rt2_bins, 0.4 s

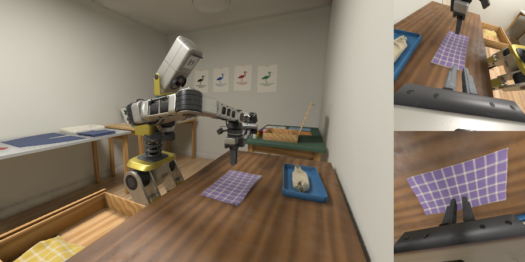R 416 -12 911, 0 0 -100, 9 100 0, 14. L 391 267 967, -1 -87 -49, -100 1 0, 14. Base. Camera 666 -860 1203, -46 87 -17, 89 46 0

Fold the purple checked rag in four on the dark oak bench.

0 129 126 111 129 130 130 130 128 128 128 128 128 128 223 128 128 128
